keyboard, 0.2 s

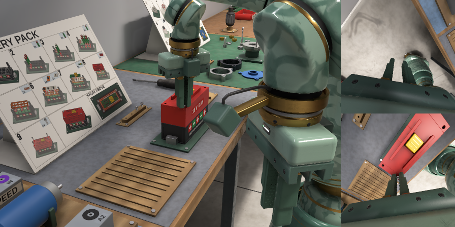R 30 356 825, 0 100 0, 89 0 45, 8. L 124 291 360, 0 100 0, -19 0 98, 21. Base. Camera 467, 0 42 91, 100 0 0

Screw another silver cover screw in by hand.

R> e26 x8
